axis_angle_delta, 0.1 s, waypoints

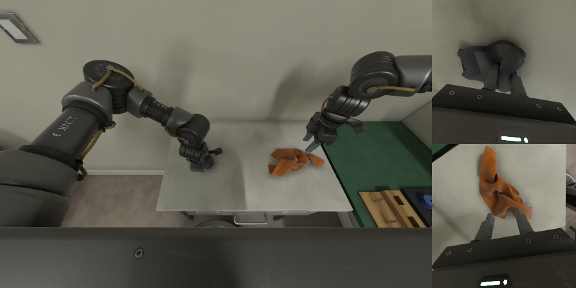R 452 -367 952, 0 0 -100, -98 17 0, 44. L 436 70 823, 27 -2 -96, -96 6 -27, 25. Base. Head 0 55. Camera 122 0 1422, 57 0 -82, 0 -100 0

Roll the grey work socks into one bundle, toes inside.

right position: 0.0 0.0 0.0; rotation: -0.52 -0.86 0.05 0.2
left position: -0.1 0.0 -0.2; rotation: 0.15 0.98 0.12 0.5; gripper: 3.5
